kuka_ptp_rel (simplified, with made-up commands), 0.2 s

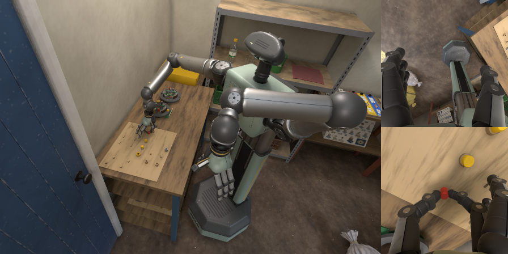R joints 70 72 -98 97 -60 -11 115, 445 -455 48, 5 0 -100, 100 -4 5, 9, tips 0 -15 145, 23 78 145, 0 12 146, -23 79 145. L joints 155 32 -138 101 -78 49 -129, 494 265 508, 0 0 -100, 0 -100 0, 126, tips 0 76 145, 23 -74 147, 0 -74 147, -23 -74 147. Torso joints 844. Base. Camera 809 546 1135, -42 -58 -70, -85 52 8

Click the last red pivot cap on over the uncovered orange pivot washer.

R: PTP_REL {A1 1.54, A2 6.54, A3 1.46, A4 4.90, A5 -2.72, A6 0.81, A7 -1.45}
R: GRIP(0.0)
L: PTP_REL {A1 0.06, A2 0.05, A3 0.02, A4 0.09, A5 -0.02, A6 -0.01, A7 0.04}
